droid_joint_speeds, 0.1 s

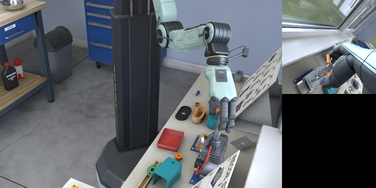R joints -3 28 89 -13 -83 18, 748 8 259, 0 -1 -100, 95 -30 0, 72, tips 20 14 149, 30 110 151, 8 101 149, -13 48 79. Torso joints 789. Camera 1486 -505 887, -80 27 -53, 31 95 0

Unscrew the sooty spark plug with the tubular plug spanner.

[0.33, 0.02, -0.04, 0.86, 0.08, -1.25, 0.74, 0.002, 0.063, -0.016, -0.005, -0.052, -0.006, 0.000, -0.035, -0.005, 0.000, 0.000, -0.010, 0.000]
